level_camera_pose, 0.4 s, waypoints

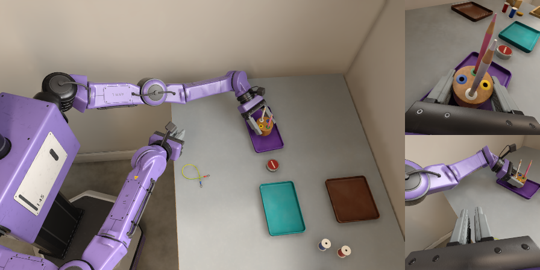R -68 967 569, 33 54 78, 92 -1 -39, 14. L 254 1144 704, 56 52 -65, -76 0 -65, 64. Camera 1178, 1 86 50, 100 -1 0
R483742392533554578592499461014 L564786426556552435424500435064

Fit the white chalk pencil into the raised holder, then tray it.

L563788426556552435424500435054
